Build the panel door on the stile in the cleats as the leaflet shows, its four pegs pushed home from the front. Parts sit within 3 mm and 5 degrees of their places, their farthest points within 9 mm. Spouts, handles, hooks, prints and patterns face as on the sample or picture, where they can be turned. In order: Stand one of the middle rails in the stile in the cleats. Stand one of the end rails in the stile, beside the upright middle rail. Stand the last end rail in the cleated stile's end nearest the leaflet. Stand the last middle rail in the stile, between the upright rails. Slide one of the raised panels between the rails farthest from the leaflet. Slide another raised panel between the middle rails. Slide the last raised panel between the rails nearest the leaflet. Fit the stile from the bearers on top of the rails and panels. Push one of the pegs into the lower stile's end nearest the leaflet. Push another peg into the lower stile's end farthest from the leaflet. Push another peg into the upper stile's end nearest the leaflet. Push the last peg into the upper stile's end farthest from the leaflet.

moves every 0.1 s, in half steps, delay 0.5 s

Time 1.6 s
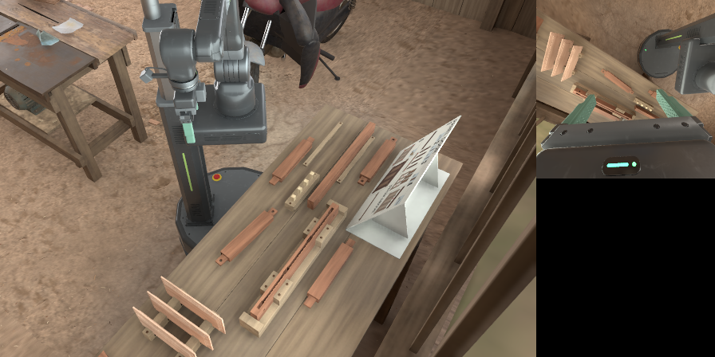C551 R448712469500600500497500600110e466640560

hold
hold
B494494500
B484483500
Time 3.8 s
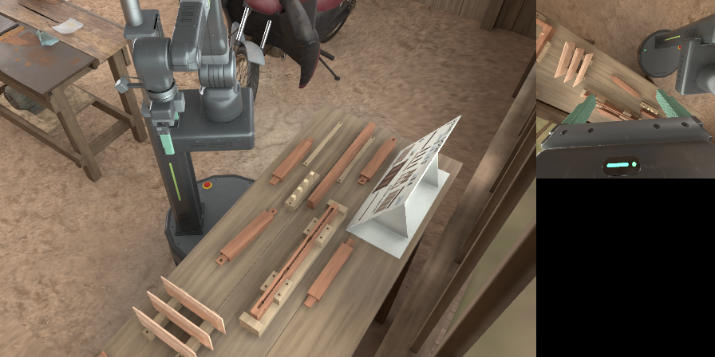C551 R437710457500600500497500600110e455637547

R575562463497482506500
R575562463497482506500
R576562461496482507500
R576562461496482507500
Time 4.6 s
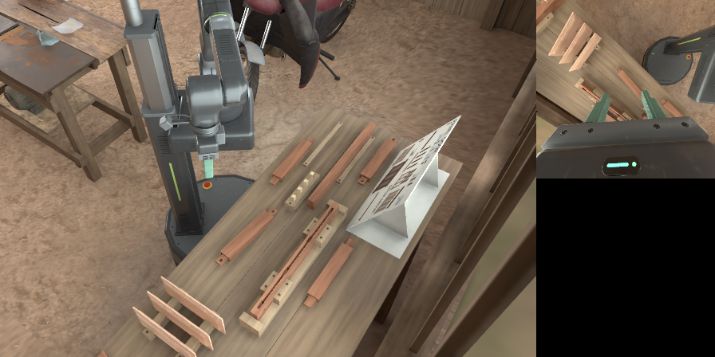C551 R462731443491600497476501597057e465642531

R583548459493482507500
R583550459493480507500
R583552459492480506500
R582554461490480508500
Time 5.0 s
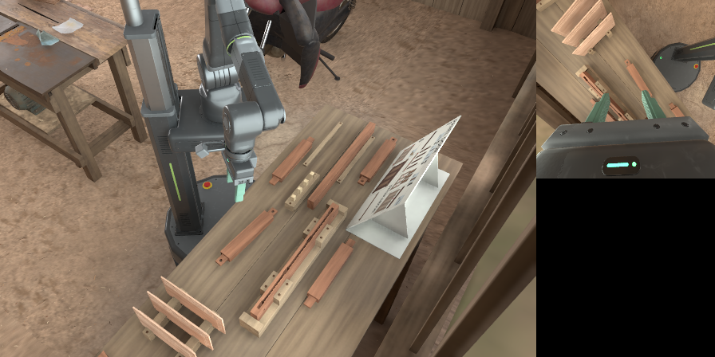C551 R481746433485599492461502592057e474648520

R579558464492482509500
R576564467492482509500
R572568468492480506500
R565576473493480507500
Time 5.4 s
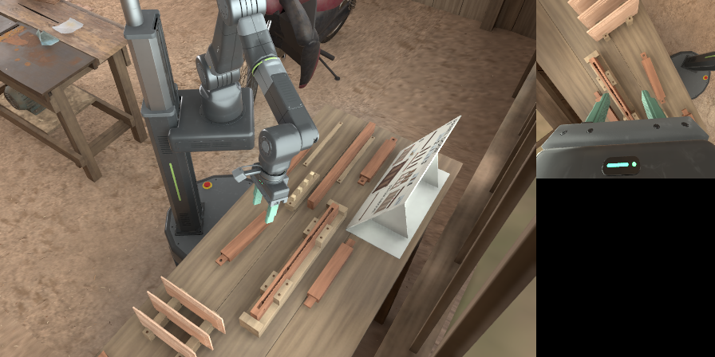C551 R497755425482597486450503586057e486657511

R557582476493482507500
R551588479493482507500
R547590484496482507500
R539596490496482507500
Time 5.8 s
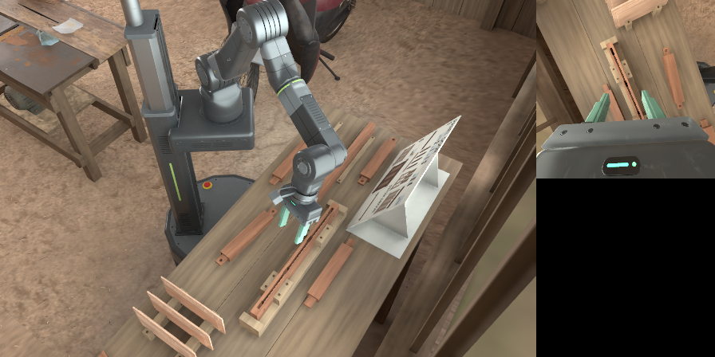C551 R514769417478595478438504578057e498668503

R534596493497482506500
R524588498499486504500
R515574498497490503500
R507552501499494501500
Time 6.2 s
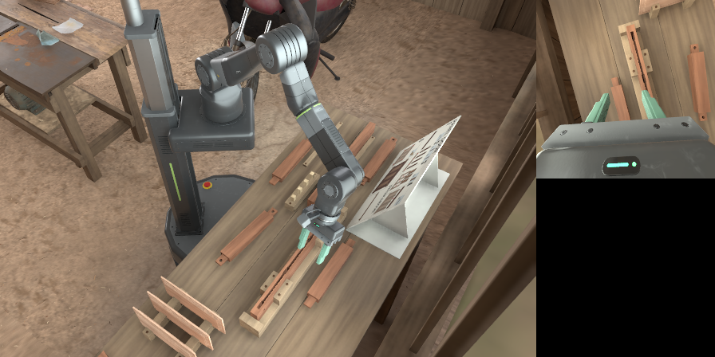C551 R527787412476593471428503569057e509683496

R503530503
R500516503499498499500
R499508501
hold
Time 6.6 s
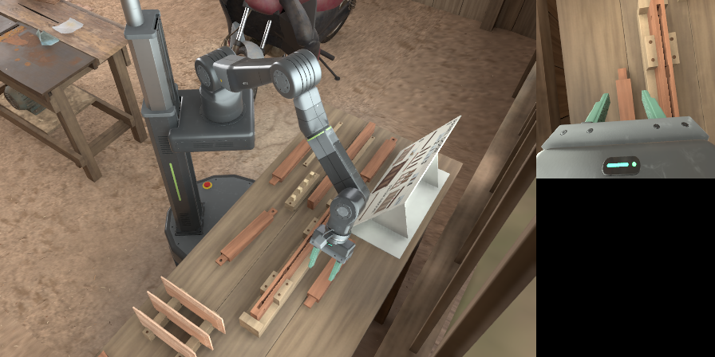C551 R534807410475591467420500560057e516696492

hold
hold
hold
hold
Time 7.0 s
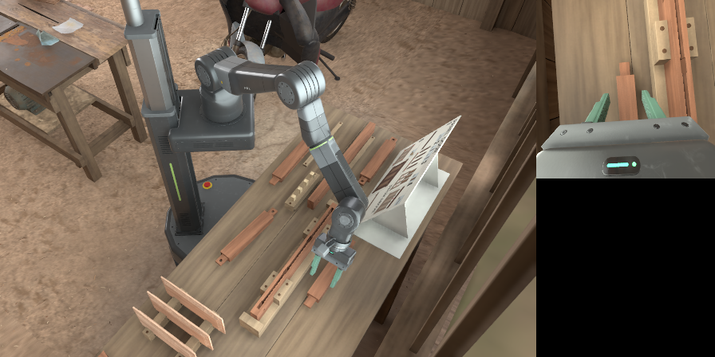C551 R535814410475591466419500558057e518699491

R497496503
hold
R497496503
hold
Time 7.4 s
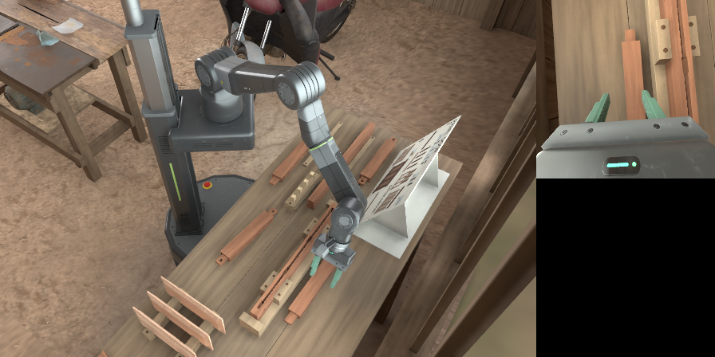C551 R535814410476591466419500558057e518699491

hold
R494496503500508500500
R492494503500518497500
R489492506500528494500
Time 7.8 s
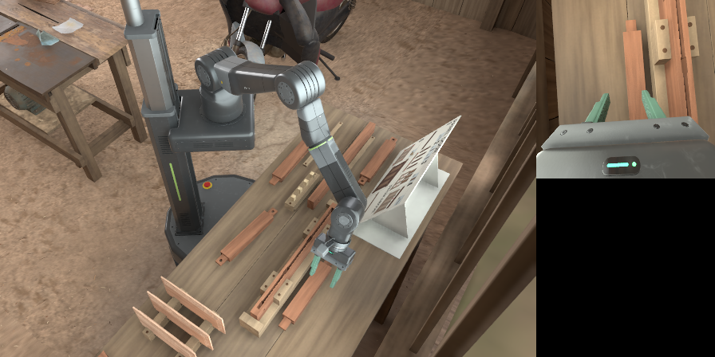C551 R534814410475591466419500558057e517699491

R486492506500534494500
R485492508500538494500
R486494509500540494500
R486494509500538494500
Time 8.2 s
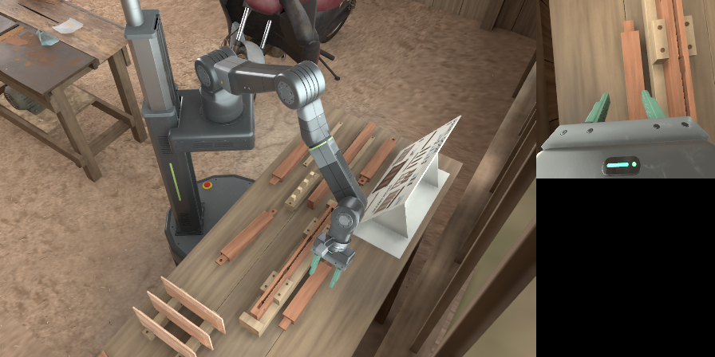C551 R534813410474591467422501563057e517699491

R488494508500538494500
R488494508500538494500
R490496508501538496500
R492496509501540496500
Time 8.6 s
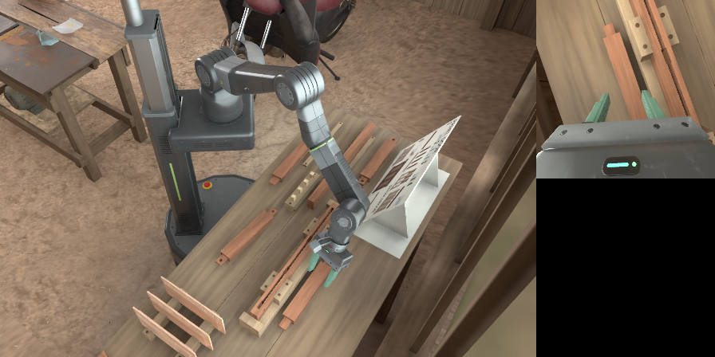C551 R531812412470592475442504582057e517700490

R493496510500540497500
R495496509498538496500
R495498509500538497500
R495496506500538497500
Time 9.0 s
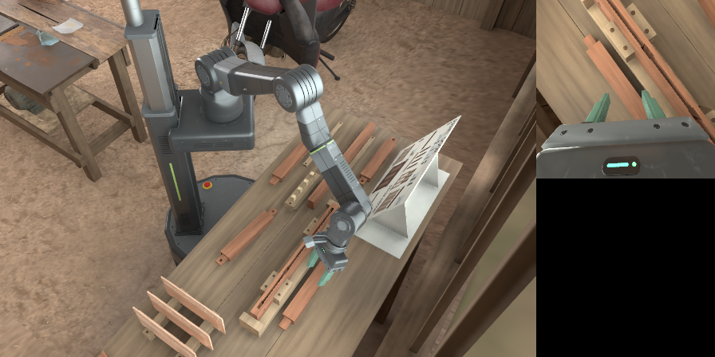C551 R529811413468593484468505595057e516701489

R496498507500538497500
R496498507501538496500
R498498509503540497500
R499498507501540499500
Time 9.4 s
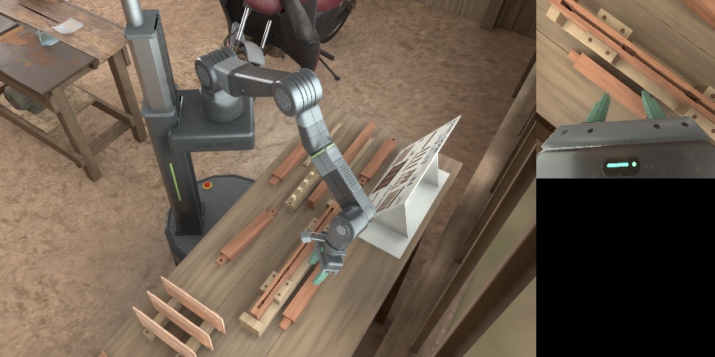C551 R528811414467594493497506600057e515703487

R502498507501538499500
R502498507501538499500
R502498504501538499500
R503498506503538497500
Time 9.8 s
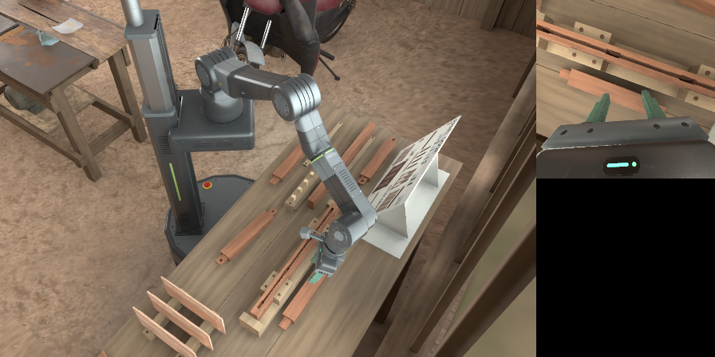C551 R528811416469595505530505595057e514706485

R503498506504538498500
R503498506503540500500
R504498504503540500500
R504498504501538499500
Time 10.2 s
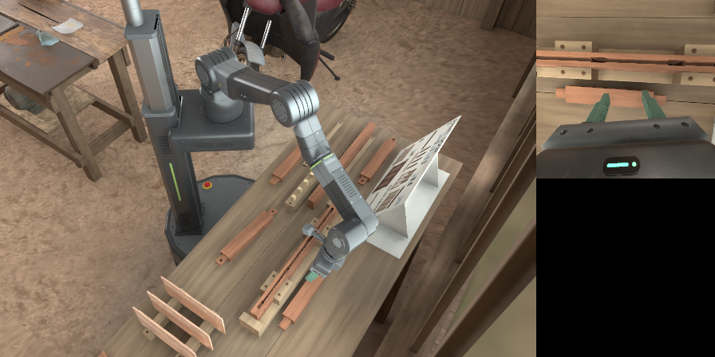C551 R528811417472595513552504585057e514709483

R503498506503538497500
R503498506504538498500
R504498504503538500500
R504500504503538500500
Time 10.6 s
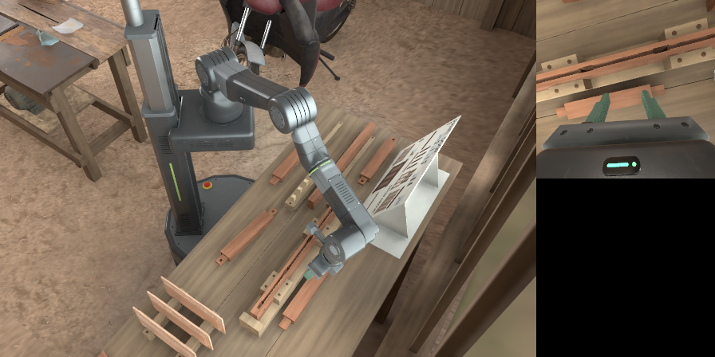C551 R530811417478595523575502566057e512713481

R504498504501540499500
R503498503501540499500
R503496503503538497500
R503498503504538498500
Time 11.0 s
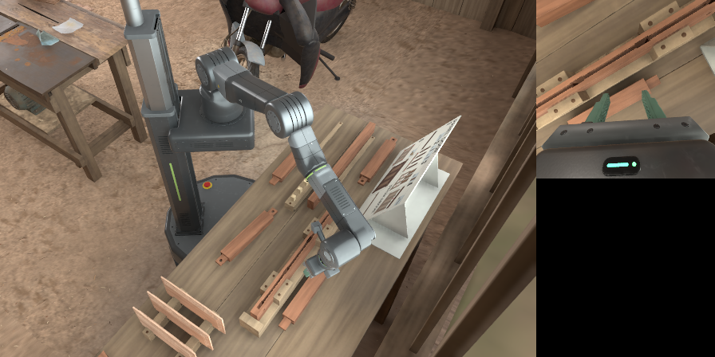C551 R531811418486594530591500542057e510715479

R502498504503538500500
R500500503503538500500
R501498501503538500500
R501498501504540498500
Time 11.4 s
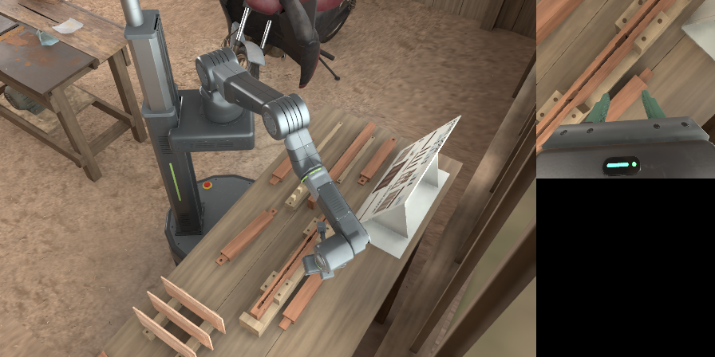C551 R532811418496594534599499514057e507714477

R503498503504540498500
R500500503504538498500
R501500501504538498500
R500500500503534500500
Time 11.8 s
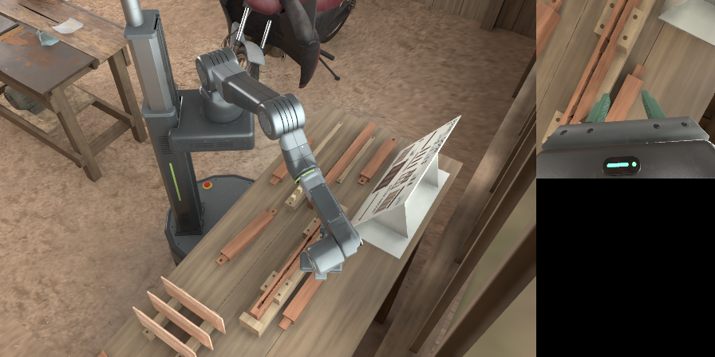C551 R532811418506593536599499486057e504713476

R499502501504530501500
R499502501503522500500
R499502501501514499500
R499502501501506499500
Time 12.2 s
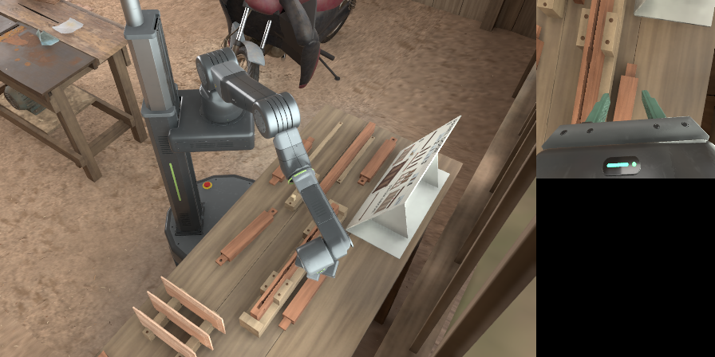C551 R533812418518592536590499457057e501710475

R500502503500504500500
R501502501500502500500
hold
hold
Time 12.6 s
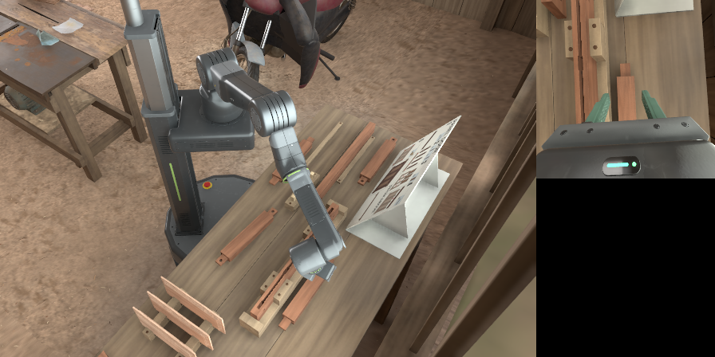C551 R533812418524591534582500443057e499709475

hold
R497516503500500500490
R497536503
R497546500
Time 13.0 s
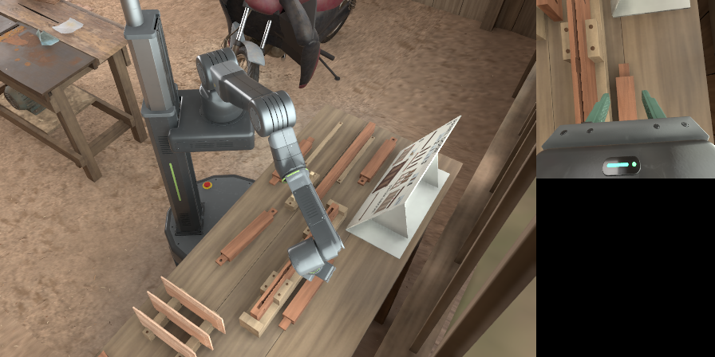C551 R533813418525591534581500441057e499709475

R499544499
R499534501
R499522501
R499512501
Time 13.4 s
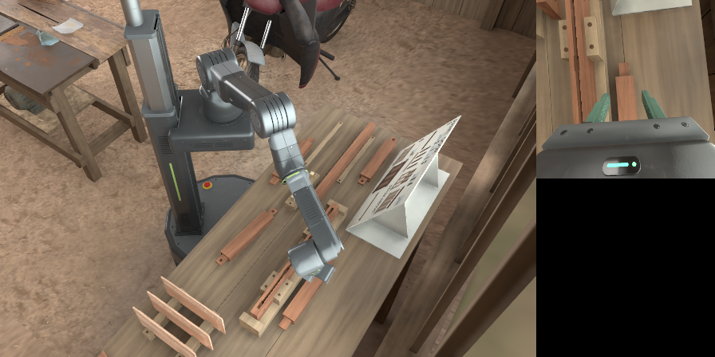C551 R533817418525591534581500441048e500712474

R499506501
hold
hold
hold
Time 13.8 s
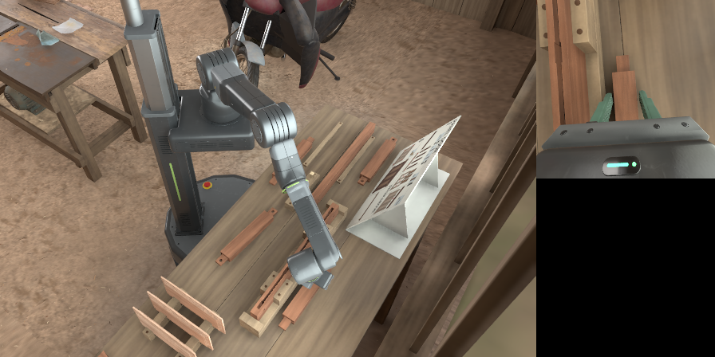C551 R533825418525591534581500441047e500717472

R500498503500500500460
R500498503500500500460
R499498501500500500460
hold
R499498501500500500490
R499498501500500500490
R497486503500500500490
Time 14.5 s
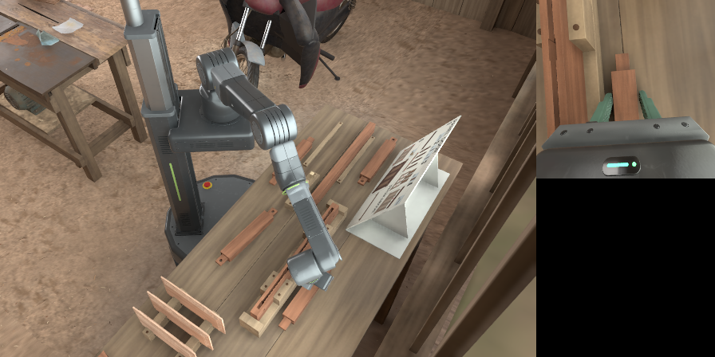C551 R533826418525591534581500441047e500718472

R497468503
R499448501497498500500
R500436500496498499500
R497436497490494496500
R493444493481486491500
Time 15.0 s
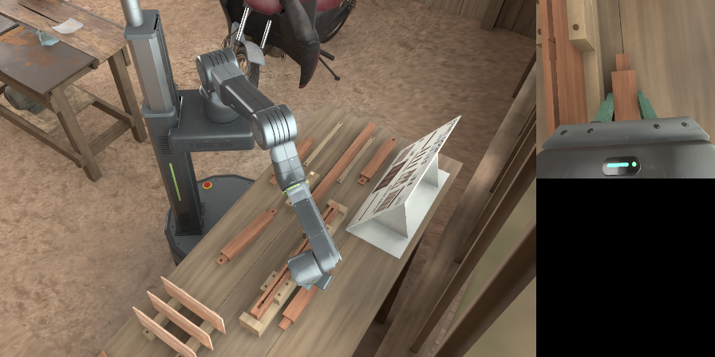C551 R533825418525590535581501441039e500718472

R492456490474482487500
R492464490472482486500
R492472490471480487500
R490474491470480489500
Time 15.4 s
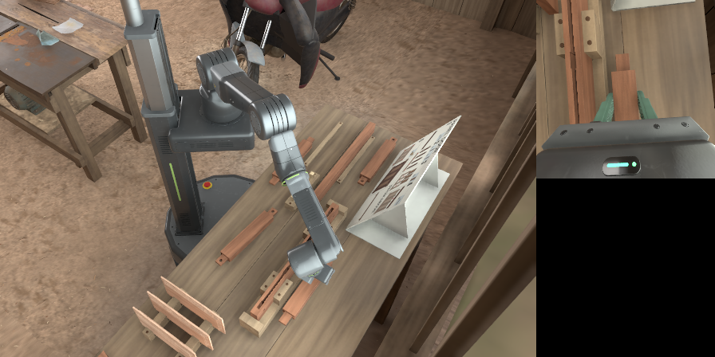C551 R533813417525591532582497443039e499708475

R488474492470480489500
R488474492470480489500
R490474493470480489500
R490472493470480489500
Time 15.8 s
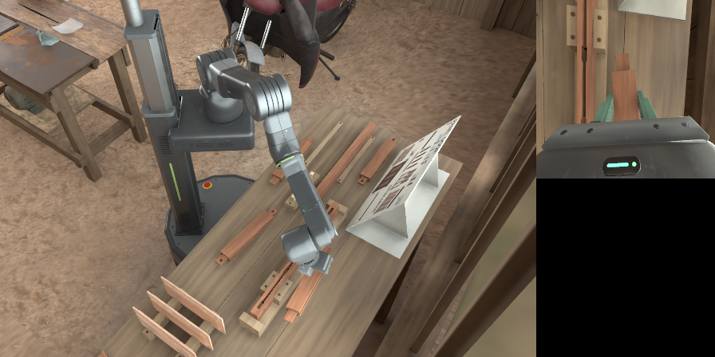C551 R531806415531593517588479458039e496696479

R488470495470482489500
R488472495470482489500
R490472496468480490500
R490472496470480491500
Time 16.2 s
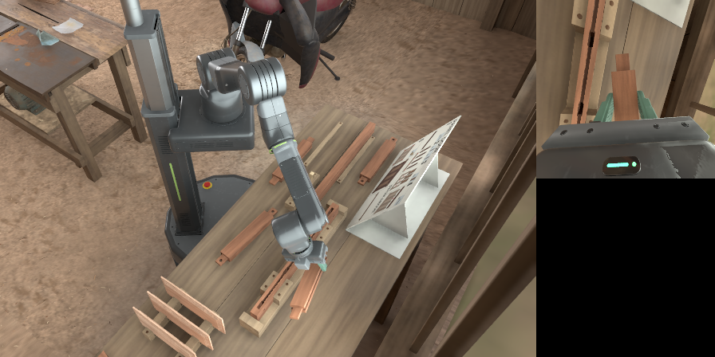C551 R529801413538593502590464478039e492686483

R487472496470482491500
R486472498468482490500
R486474501467482492500
R484474499467482494500
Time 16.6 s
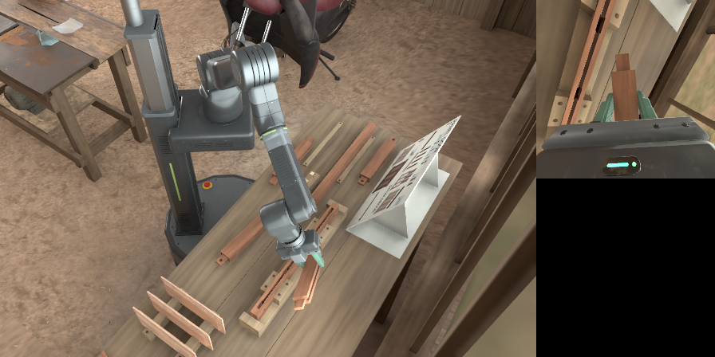C551 R527795412546588487589454500039e488679487

R486476501469482496500
R486480501469484496500
R483484504470484497500
R483484504470484497500
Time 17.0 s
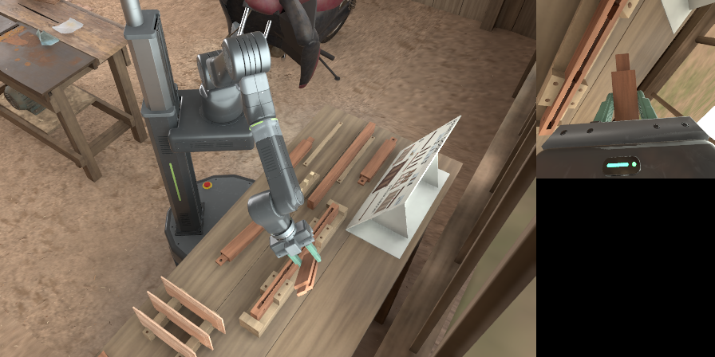C551 R524789411554580474584451523039e483673490

R482486505472484498500
R482490508473484500500
R482492508473484500500
R482494511470484500500
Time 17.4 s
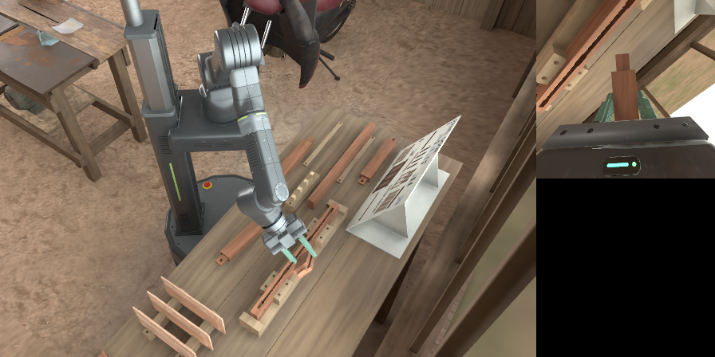C551 R521786411560572463579457544039e478670491

R482494511470482500500
R481496512472482501500
R482496511470484500500
R482498511469486499500
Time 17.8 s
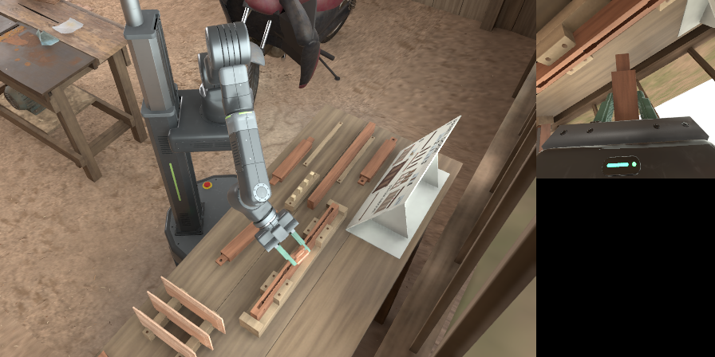C551 R517784412564563457573467560039e472669491

R482502508470488500500
R482506505472490501500
R486510503477492501500
R492514503487496499500
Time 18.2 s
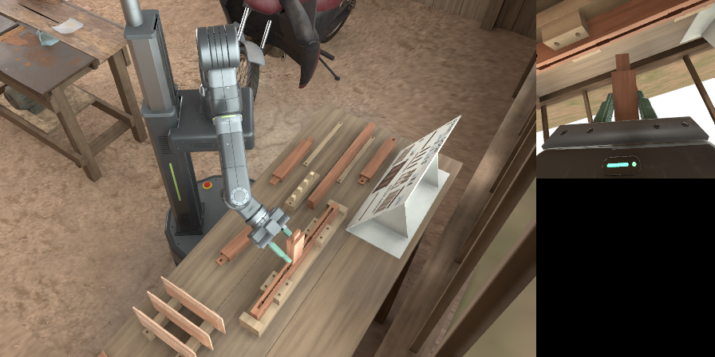C551 R513783414570553452564482574039e466670489

R497514503494498500500
R500510503
hold
R501500501
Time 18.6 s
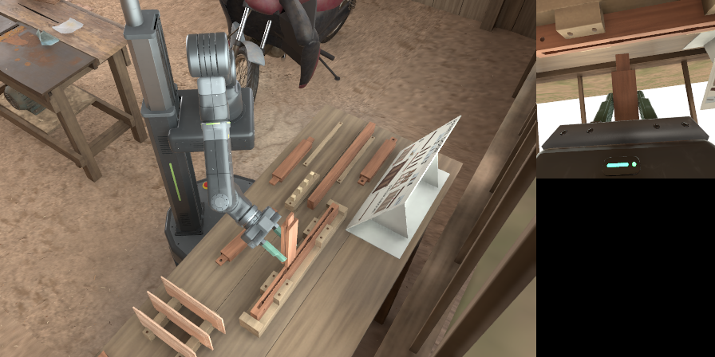C551 R510785414574543448558499581039e461673486

hold
hold
R500498503
hold
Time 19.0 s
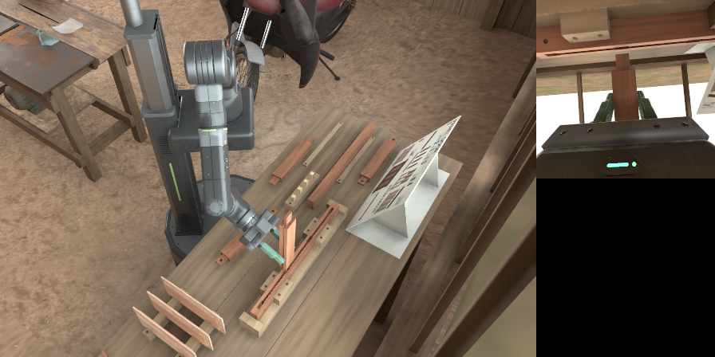C551 R509787414574543448558500582039e460675484

R500498503499500499500
R503500503
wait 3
R499506501
R499514501501500501500
R499516501
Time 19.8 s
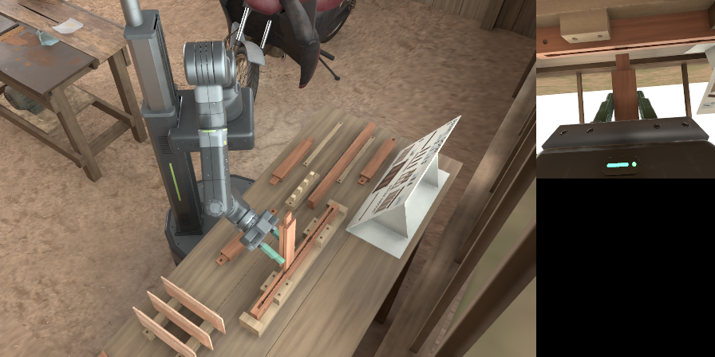C551 R510787415574542448558500582039e461676483

R500516503
R500516503500500503500
R499518501
R499522501
R499524501
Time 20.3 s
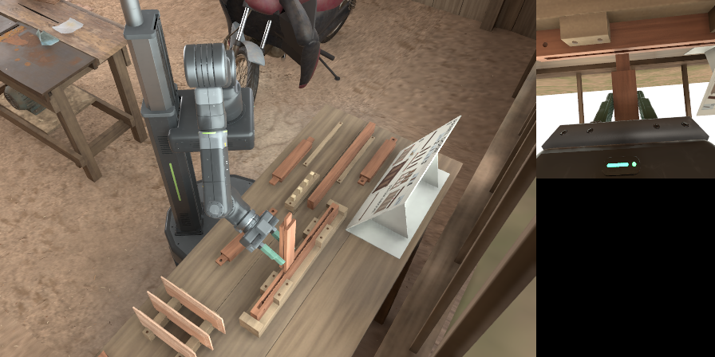C551 R509789414574543448558500582039e460677482

R499528501
R500534500
R501536501
R502532504
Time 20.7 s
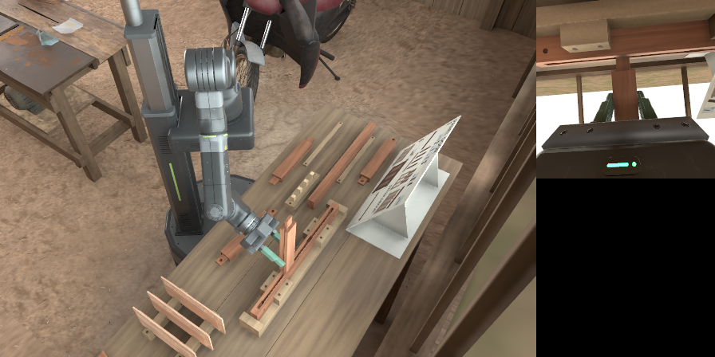C551 R510792415574543448558500582039e460679481

R500524503
R500524503
R500518503504500504500
hold
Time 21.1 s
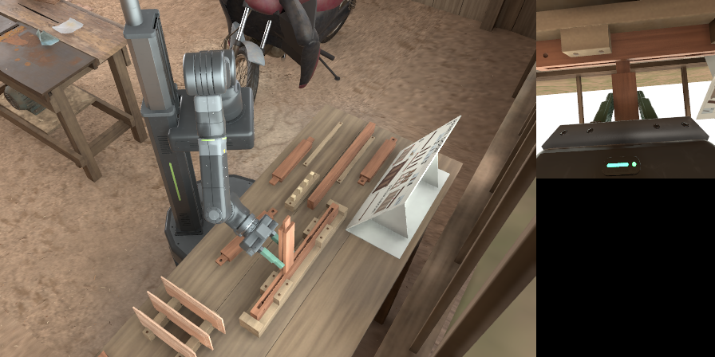C551 R509795414574542448558500582039e460682479

R500504503500500503500
R499500504
R500496503500500500500
R500494503
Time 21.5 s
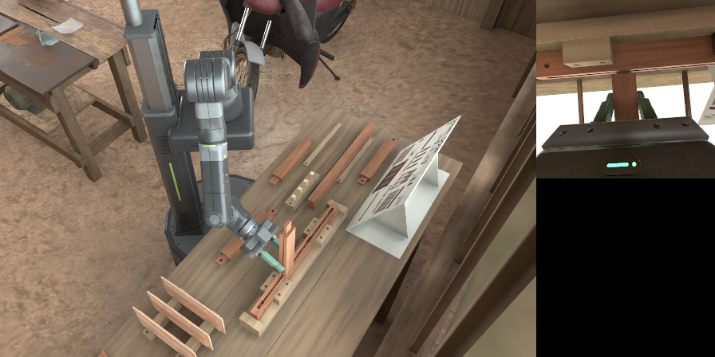C551 R509798414574543448558500582039e460684477

hold
hold
hold
R500502503
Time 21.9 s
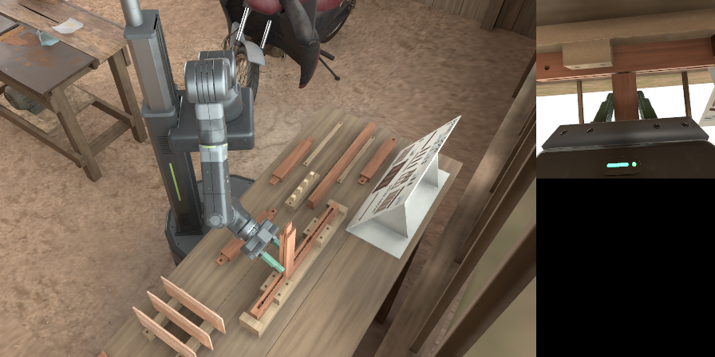C551 R509798414574543448557500582039e460684477

R500508503501502501500
R500512503
R500516503502500504500
hold
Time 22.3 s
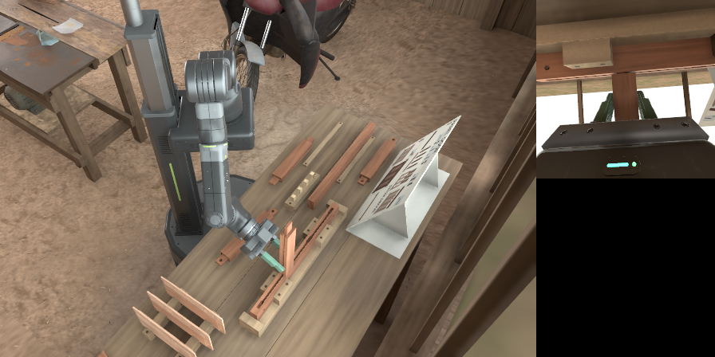C551 R509798414574544448557500582039e460684478

hold
R500508503501500501500
R500504503500500500500
R500502503
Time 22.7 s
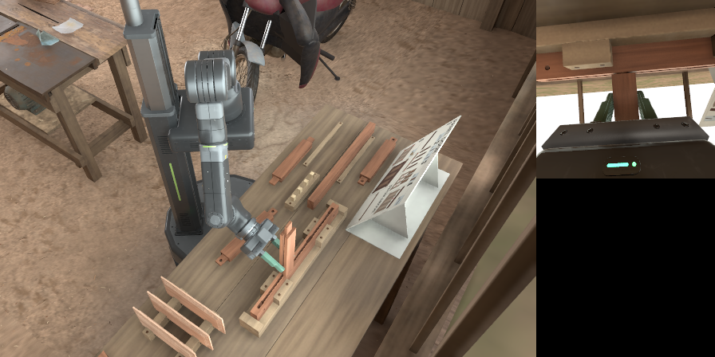C551 R509799414573543448558500582039e460684477

R500500503
hold
hold
hold
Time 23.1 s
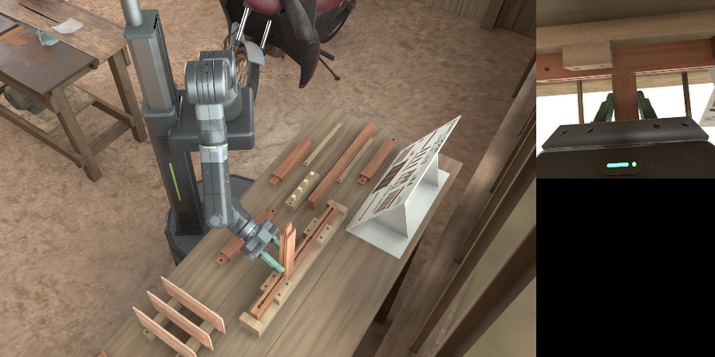C551 R509799414574543448558500582039e460685477

R500498503497500500500
hold
hold
R500500503500500500518
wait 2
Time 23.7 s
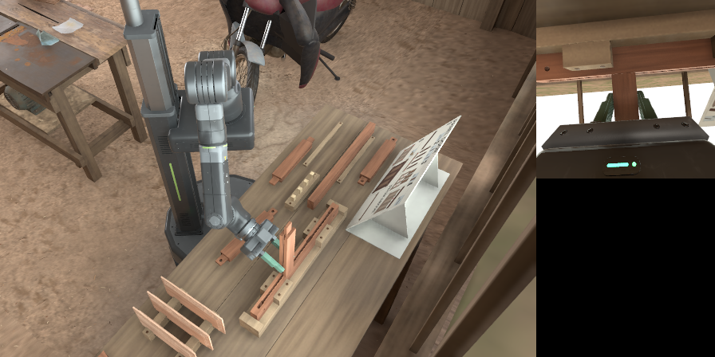C551 R509799414574543448558500582039e460685477

hold
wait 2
R497496503
R484488512
R470480527501500501500
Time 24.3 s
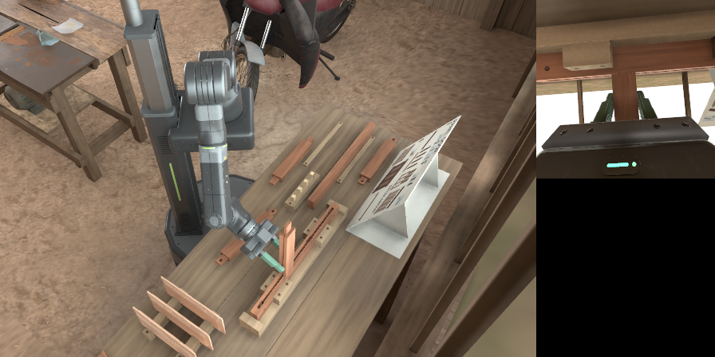C551 R509799415574542448558500582057e460685477

R471476547509502502500
R483480563519504503500
R506490568529506504500
R528500567534510507500
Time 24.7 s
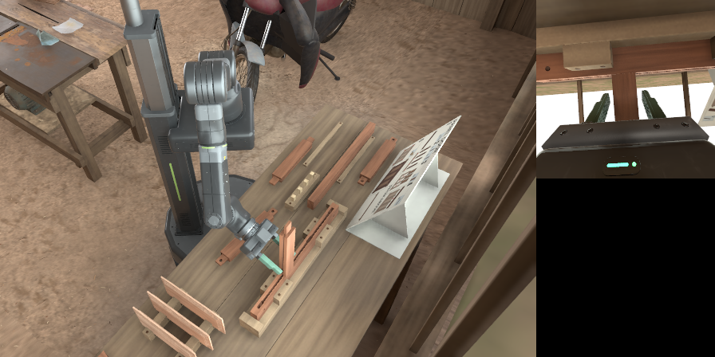C551 R508798415574543448558500582057e459684477

R541506565536510508500
R544506565534512507500
R544508565533514508500
R547508567533514508500
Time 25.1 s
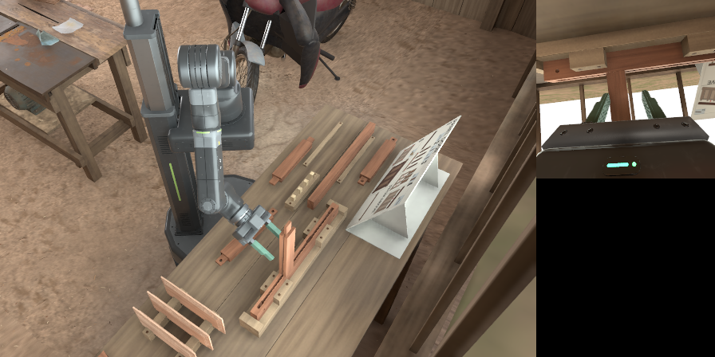C551 R504794427571551452560491579057e458674484

R550508567531514507500
R551508566531516507500
R550508564530516506500
R551508563527514503500
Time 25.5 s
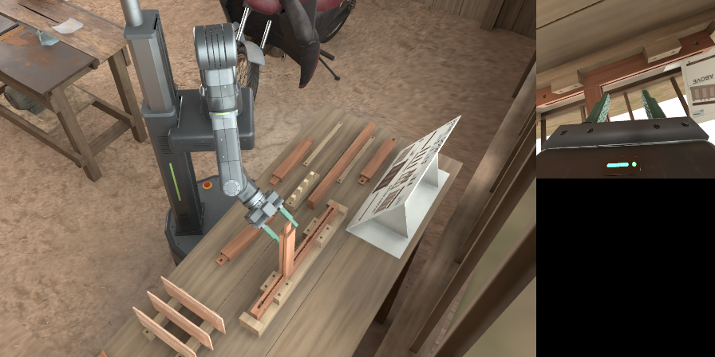C551 R513796441564566460568476569057e469667492

R551510563526514502500
R552510561526514502500
R552508561526514502500
R552508561524514503500
